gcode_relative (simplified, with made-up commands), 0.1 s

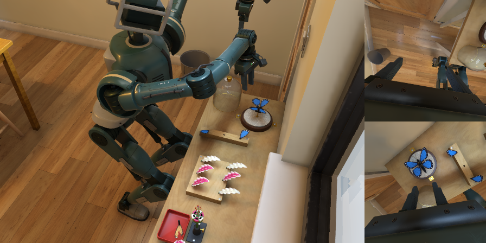R 458 100 174, 18 -6 -98, -35 -93 -1, 36. L 357 421 248, 0 0 -100, 0 -100 0, 110. Base. Camera 570 -1022 1084, -23 66 -72, 94 34 0

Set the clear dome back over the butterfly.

T1 G91 G1 X-10.1 Y5.7 Z2.6 A-0.4 B-0.9 C2.8 S36.3
